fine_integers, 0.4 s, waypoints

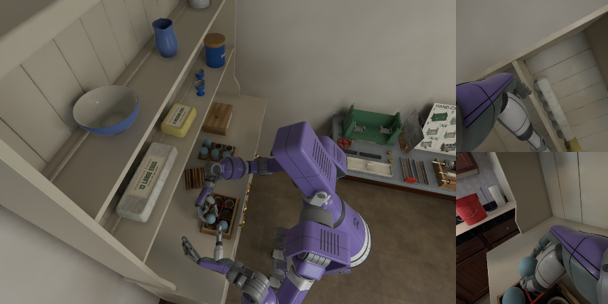R 482 87 98, -54 58 -61, 73 68 0, 24, tips 16 20 124, 15 72 125, 6 45 64, -10 43 57. L 439 258 394, 54 -83 11, -84 -53 12, 96, tips 15 12 123, 21 -106 124, 4 -106 125, -13 -107 122. Base. Camera 294 497 1197, 14 -58 -80, -97 -24 0
48241,8732,9777,-9014,-20798,-4442,2406,1591,1959,12416,1537,7242,12542,623,4488,6393,-1004,4276,5684,43944,25825,39410,15290,-7130,15993,9600,1504,1197,12309,2111,-10564,12424,396,-10617,12530,-1255,-10691,12154,0,0,0

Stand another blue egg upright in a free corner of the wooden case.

48398,8771,7224,-9029,-20789,-4453,899,1491,2659,12316,1605,6558,12436,625,4489,6384,-1002,4279,5676,43946,25817,39406,15290,-7131,15992,9600,1502,1197,12309,2112,-10563,12425,396,-10617,12531,-1257,-10692,12153,-12,-17,0
